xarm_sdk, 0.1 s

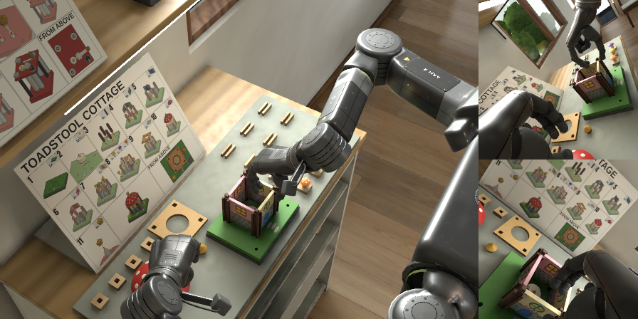R 411 -3 1002, 3 0 -100, 100 0 3, 33, tips 15 23 124, 24 71 126, 6 70 125, -10 40 66, -21 39 60. L 430 255 1042, 13 -29 -95, -40 86 -31, 20, tips 15 -29 124, 24 -64 125, 6 -65 125, -10 -41 66, -21 -39 60. Base. Camera 41 686 2014, 35 -55 -76, -84 -54 0
right.set_servo_cartesian([410.9, -2.9, 1001.9, 178.5, 0.1, 89.9])
right.set_gripper_position(290)
right.move_thumb(14.5, 22.7, 124.3)
right.move_index(23.5, 70.8, 125.6)
right.move_middle(6.2, 70.2, 125.4)
right.move_ring(-9.8, 40.4, 66.0)
right.move_little(-21.4, 38.9, 59.6)
left.set_servo_cartesian([430.2, 255.2, 1042.1, -161.7, 0.0, -155.1])
left.set_gripper_position(180)
left.move_thumb(15.2, -29.2, 124.5)
left.move_index(23.9, -64.4, 125.2)
left.move_middle(6.2, -64.6, 125.1)
left.move_ring(-9.8, -40.6, 65.6)
left.move_little(-21.5, -39.1, 59.5)
base.move(0.0, 0.0, 0.0)

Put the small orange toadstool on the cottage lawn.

right.set_servo_cartesian([404.1, -41.7, 1012.3, 178.9, -1.4, 88.3])
right.set_gripper_position(292)
right.move_thumb(14.7, 22.5, 124.2)
right.move_middle(6.2, 70.3, 125.4)
right.move_ring(-9.8, 40.5, 65.9)
right.move_little(-21.0, 39.3, 59.3)
left.set_servo_cartesian([430.1, 254.9, 1042.2, -161.7, 0.0, -155.1])
left.move_thumb(14.9, -28.9, 124.1)
left.move_index(23.9, -64.5, 125.1)
left.move_middle(6.1, -64.8, 125.5)
left.move_ring(-9.9, -40.8, 65.2)
left.move_little(-21.3, -39.3, 58.8)
base.move(0.1, 0.0, 0.0)
